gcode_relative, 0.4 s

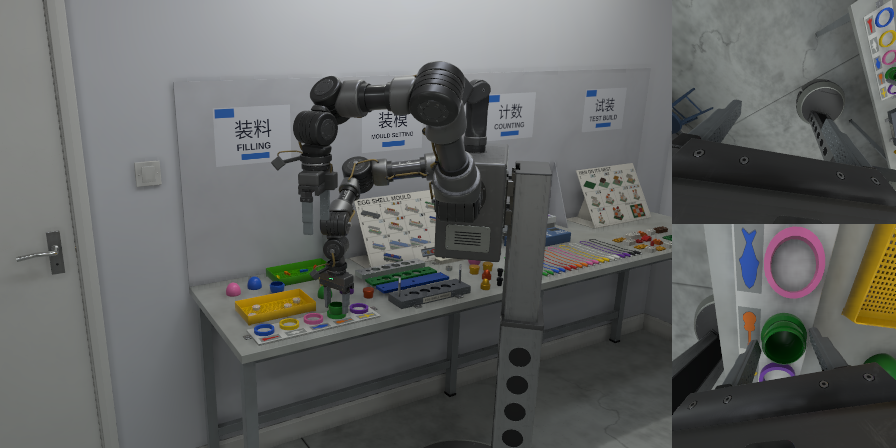R 465 -7 839, 0 0 -100, 90 -44 0, 66. L 358 523 1286, 0 0 -100, 0 -100 0, 110. Base. Camera -42 1758 1660, 26 -92 -28, -96 -27 0

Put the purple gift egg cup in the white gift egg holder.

T1 G91 G1 X-1.6 Y-9.0 Z27.5 A0.0 B0.0 C-0.8 S66.5
